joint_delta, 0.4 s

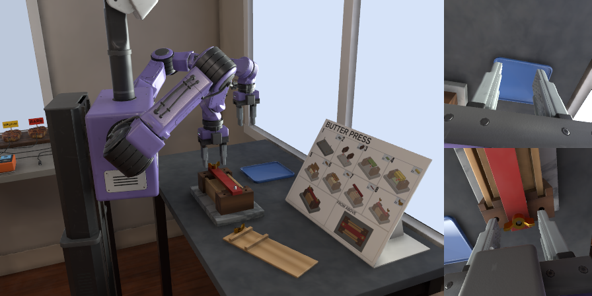R joints 131 -8 66 102 111 70 -30, 317 116 117, 0 0 -100, -98 -18 0, 54. L joints 146 63 36 103 -37 -101 -17, 480 361 181, 0 0 -100, 97 23 0, 44. Torso joints 728. Base. Camera 163 -1246 651, 13 93 -33, 99 -14 -3

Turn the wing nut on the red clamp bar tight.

R491495496502492491486500
